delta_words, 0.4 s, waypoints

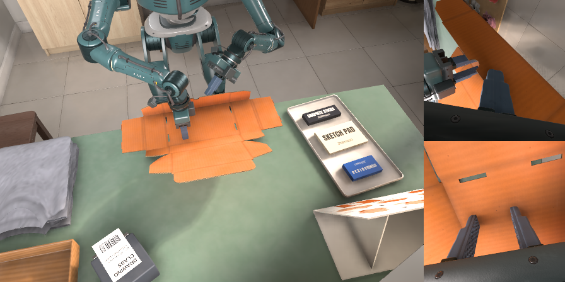R -136 862 736, 1 100 -1, -18 1 98, 45. L -49 808 860, -59 62 -52, 65 74 16, 0. Base. Camera 1617, -4 78 62, 100 5 0

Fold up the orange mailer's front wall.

R left 1 down 16 away 1 tipaway 0 close 1 L left 10 down 21 away 49 tipnear 15 tipright 3 open 1 B500500500
